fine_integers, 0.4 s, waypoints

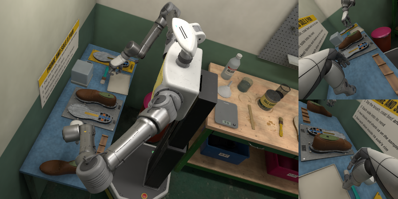R 394 -327 104, 0 0 -100, 76 64 0, 6, tips 17 34 122, 19 67 123, 7 47 80, -11 43 72. L 445 230 147, -5 -1 -100, -22 98 0, 69, tips 12 -8 134, 25 -93 135, 6 -94 136, -11 -94 131. Base. Camera 231 931 1439, -6 -64 -76, -95 -18 24
39370,-32657,10375,13231,28479,2,629,1700,3431,12213,1873,6701,12346,717,4658,7975,-1105,4342,7151,44498,22990,14686,3453,-30756,59,6870,1166,-825,13381,2464,-9275,13529,636,-9355,13556,-1103,-9418,13139,0,0,0

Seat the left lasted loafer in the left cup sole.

39379,-32649,10372,13233,28479,8,603,1747,3416,12215,1876,6624,12326,714,4670,7941,-1104,4342,7161,44667,36118,8365,4709,-31050,14,6888,1175,-847,13384,2474,-9203,13526,631,-9349,13555,-1102,-9438,13139,6,7,2
